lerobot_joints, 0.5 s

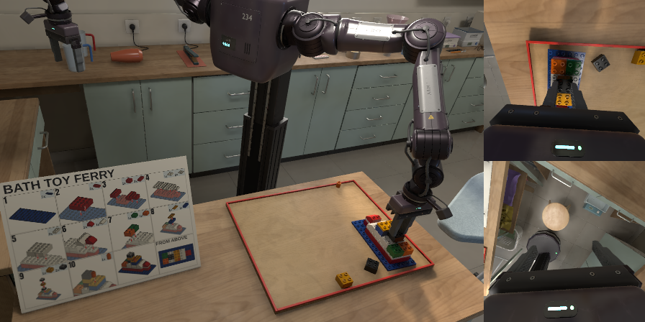R joints -34 140 25 90 -68 40 124, 512 -368 362, 0 0 -100, 0 -100 0, 110. L joints 48 106 -91 84 -50 15 -52, 207 665 97, 0 0 -100, 81 -58 0, 25. Torso joints 850. Base. Camera 1053 685 779, -68 -46 -57, -60 79 8
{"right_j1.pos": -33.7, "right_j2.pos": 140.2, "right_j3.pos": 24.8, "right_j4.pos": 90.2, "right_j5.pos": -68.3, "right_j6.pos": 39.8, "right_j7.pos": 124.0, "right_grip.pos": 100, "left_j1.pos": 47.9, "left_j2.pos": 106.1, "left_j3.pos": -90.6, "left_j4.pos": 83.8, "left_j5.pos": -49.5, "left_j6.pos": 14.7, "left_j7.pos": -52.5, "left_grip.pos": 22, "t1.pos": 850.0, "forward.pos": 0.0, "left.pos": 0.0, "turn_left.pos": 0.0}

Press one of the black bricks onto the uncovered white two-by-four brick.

{"right_j1.pos": -33.8, "right_j2.pos": 140.4, "right_j3.pos": 25.0, "right_j4.pos": 90.2, "right_j5.pos": -68.3, "right_j6.pos": 39.8, "right_j7.pos": 124.2, "right_grip.pos": 100, "left_j1.pos": 47.3, "left_j2.pos": 104.3, "left_j3.pos": -92.3, "left_j4.pos": 82.2, "left_j5.pos": -47.2, "left_j6.pos": 15.0, "left_j7.pos": -52.0, "left_grip.pos": 17, "t1.pos": 849.8, "forward.pos": 0.0, "left.pos": 0.0, "turn_left.pos": 0.0}
